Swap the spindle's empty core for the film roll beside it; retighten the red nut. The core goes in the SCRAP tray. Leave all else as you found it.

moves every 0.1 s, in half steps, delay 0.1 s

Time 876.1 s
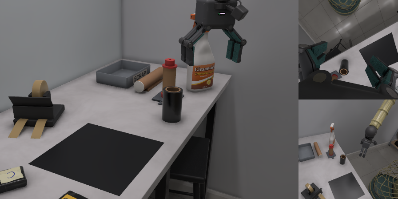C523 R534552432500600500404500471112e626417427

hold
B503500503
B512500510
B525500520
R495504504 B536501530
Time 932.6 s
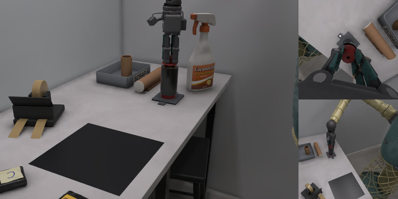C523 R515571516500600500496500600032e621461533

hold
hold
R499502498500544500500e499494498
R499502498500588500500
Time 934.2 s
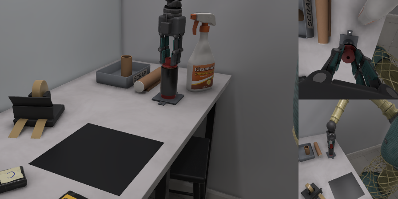C523 R515573516499600500568500427032e605435518

R499502498500610497500
R499500498500612497500
R499500498500612497500e452462453
R499500498500610497500
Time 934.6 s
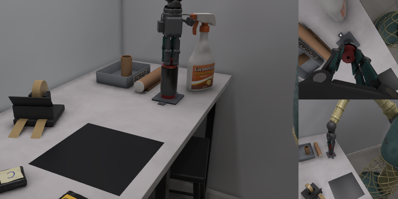C523 R515573515499600501492500400032e596426509

R499500498499610498500
R500500500499610498500
R500500500498610497500e448474447
R500500500498610497500e449478446
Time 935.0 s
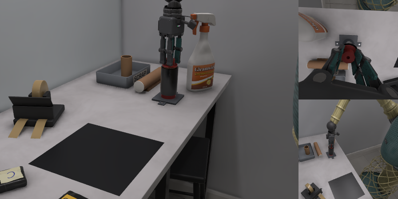C523 R515573515500600500421500439032e585419496

R500500500500610497500e449480446
R500500500500610497500
R500500500500610497500
R500500500502610496500
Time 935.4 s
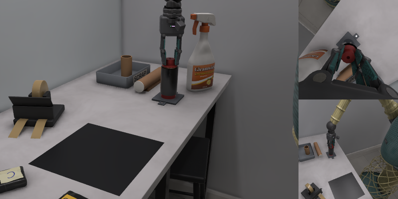C523 R515573515500600499400500507032e577416488

R500500500502606496500e456494448
R500500500500600497500
R500500500500600497500
R500498500502604496500e447500440
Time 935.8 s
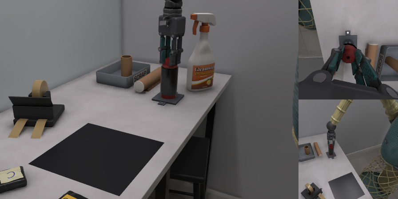C523 R515573515499600499435500576032e568414477

R500498500501606494500
R500498500500602497500
R500498500500596497500e461508452
R500498500500594497500e478506474
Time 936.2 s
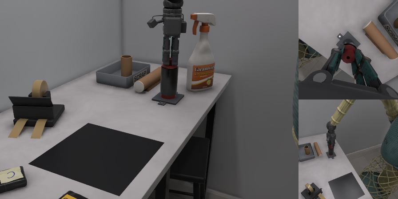C523 R515573515500600500508500600032e558414465

R500498500500594497500e493502490
R500498500500566497500e498500497
R500498500500530497500
hold
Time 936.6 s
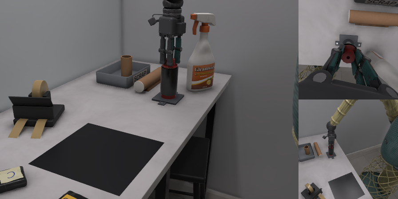C523 R515573515500600500566500575032e556415463

hold
R500500500500454500515
R500500500500408500500
R500502500499390498500e545496556
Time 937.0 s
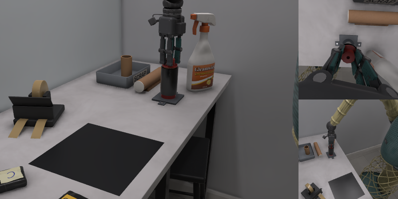C523 R514573515500600500549500587040e559414467

R502502499499388498500
R500500500500388500500
R499498498498390501500e550504560
R500498497498390501500
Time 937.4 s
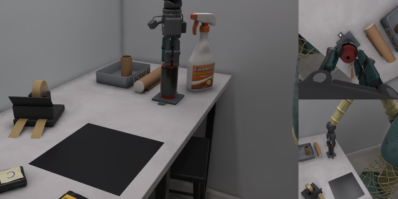C523 R515573515500600500467500595047e570415480

R500500500498390501500e554512562
R500502500500390500500
R500500500500392500500e554520562
R499498498498390501500
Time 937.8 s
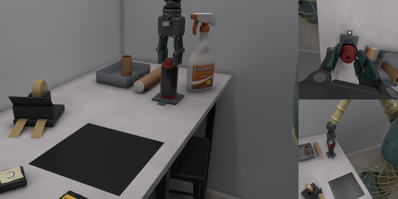C523 R515573515500600500408500540047e581418493

R500500500497390500500
R500502500498390501500e552534559
R499500498498390501500
R500500497500390500500e552538556
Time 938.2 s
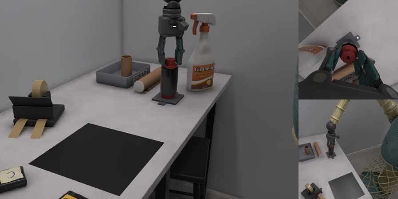C523 R515573515500600500405500469047e590422502

R500498500500390500500
R500500500498390501500
R500500500498392501500e544544545
R499500498498390501500
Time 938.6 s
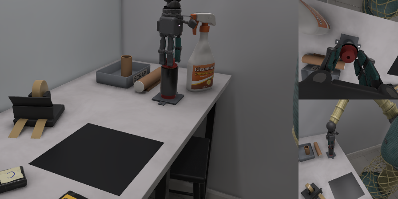C523 R515573515500600500469500405047e603433516

R499500498500390500500e536544538
R500500500500390500500
R500502500498390501500
R500500500498392501500e530540527
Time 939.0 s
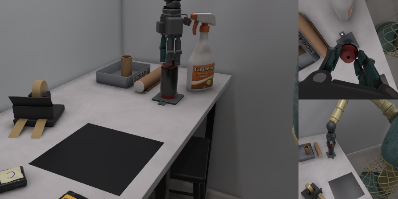C523 R515573516501600500549500413047e610442523

R500500497498394501500
R500500500500396500500e523534520
R499500498500394500500
R499500498498394501500e520532517
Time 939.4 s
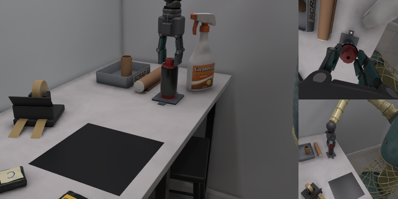C523 R515573516501600500594499465047e614448527

R499500498498394501500
R500500500498396501500e519530516
R500500500500396500500
R499500498500394500500e514526512
